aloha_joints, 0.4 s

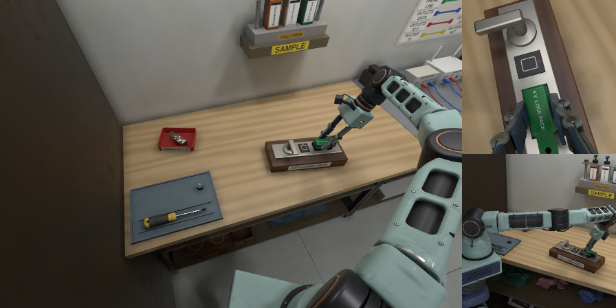R joints 38 85 70 48 -49 84 -105, 644 -80 89, -12 38 -92, 95 32 1, 31. Torso joints 405. Base. Head 12 51. Camera -6 151 735, 62 13 -78, 21 -98 0
[0.671, 1.477, 1.225, 0.843, -0.859, 1.469, -1.831, 0.22, 0.405, 0.000, 0.000, 0.000, 0.210, 0.891]

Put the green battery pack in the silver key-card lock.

[0.676, 1.483, 1.246, 0.850, -0.879, 1.475, -1.821, 0.33, 0.404, 0.000, 0.000, 0.000, 0.208, 0.890]
